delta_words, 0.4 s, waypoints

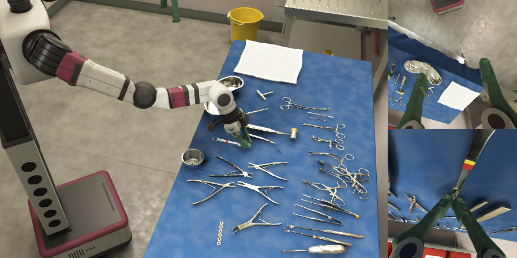R 187 982 919, 46 87 -14, 29 0 96, 1. L -82 690 1289, 0 100 0, -44 0 90, 100. Camera 997, 0 71 71, 100 -1 0

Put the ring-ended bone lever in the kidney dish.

R left 1 up 45 away 8 ccw 2 tipleft 1 close 1 L right 0
